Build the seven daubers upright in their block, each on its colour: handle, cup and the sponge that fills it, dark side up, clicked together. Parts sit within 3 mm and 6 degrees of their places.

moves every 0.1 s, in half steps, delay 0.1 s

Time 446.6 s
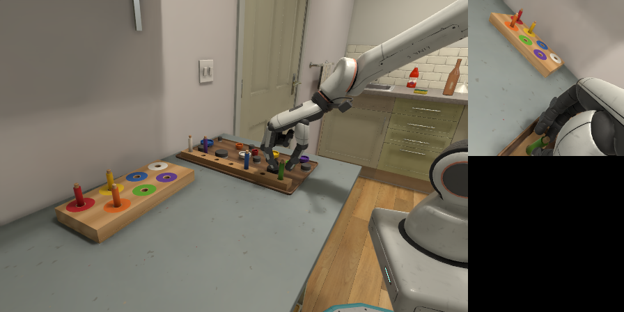C522 R538577425496600500402496522017t522547676i534586678m509586678r486557594l469555585e637466356

Rt500504500i500495500m500495500
Rt500504500i500495500m500494500
Rt500504500i500495500m500495500
Rt499500500i500495500m500494500
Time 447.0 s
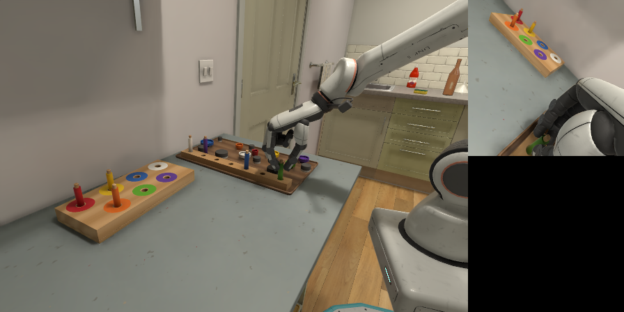C522 R538577425496600500402496522007t522551677i534581678m509579678r486557594l469555585e637466357

Rt500502499i500499499m500498499
Rt500507498i499499499m500497498r500500499l501500499
Rt501513497i499498499m500497498r500500496l501501496
R500496500t501514496i499496499m499495497
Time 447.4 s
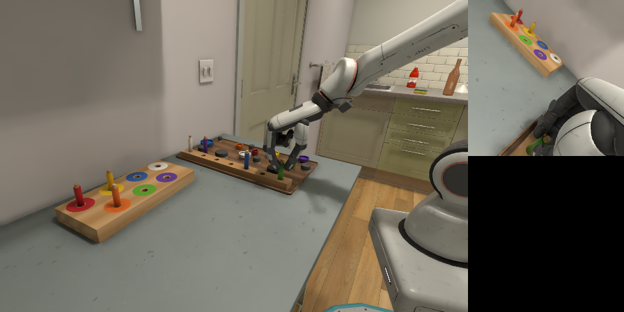C522 R538577425496600500402496522006t522551677i533579678m509578678r486557593l470555584e637466356

R500482500t501512496i499494498m499494497r500500496l501501496
R498464499m499493497r500500496l501501496
R481456495t500510497i499493498r500500496
R459458488t500509497i499494498m500495498r500501496l500501497
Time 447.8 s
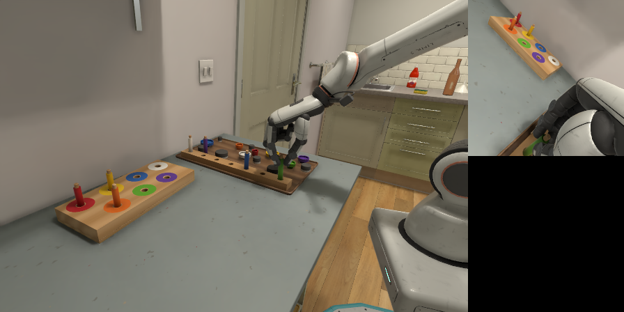C522 R538572425496600501402496522003t522553676i534580678m508576678r486557588l470557579e638467355

R429472480t500508498i499495499m500497499r500501496l500501497
R407482476r500501496l500501497
R395488472r500501496l500501497
R395490472t501510497i498494498m500496498l500501497
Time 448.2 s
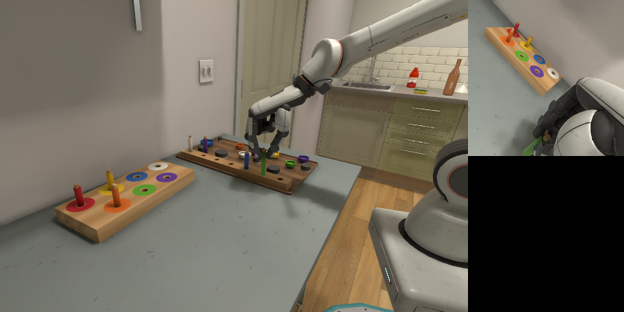C522 R522566421498600501402497522003t522553677i534579678m508577678r486558583l470558575e636466361

R394492470t501511496m500495497r499502498
R394494470
R395494469t501511497r499502499
R394494470m500496498r500502499
